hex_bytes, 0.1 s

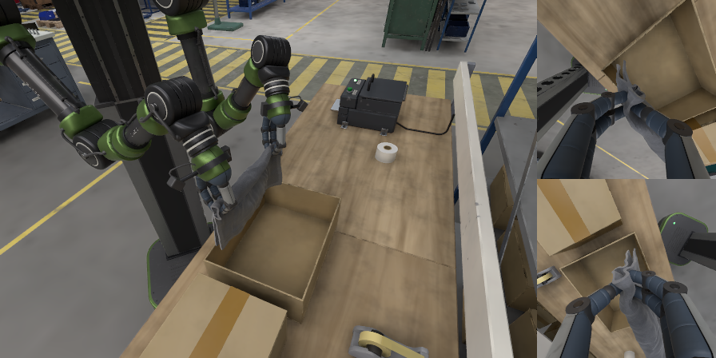R -123 442 423, 1 100 1, -72 0 69, 2, tips 0 -9 145, 12 10 146, -12 9 147. L -9 442 634, -14 99 -3, 37 2 -93, 2, tips 0 13 145, 12 -6 147, -12 -5 146. Camera 1573, -3 66 75, 100 5 0

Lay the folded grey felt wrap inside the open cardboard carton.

813802859800800800FFF8008008008008008008008008007FD80885B7F38157E0FFF800800800800800800800800800
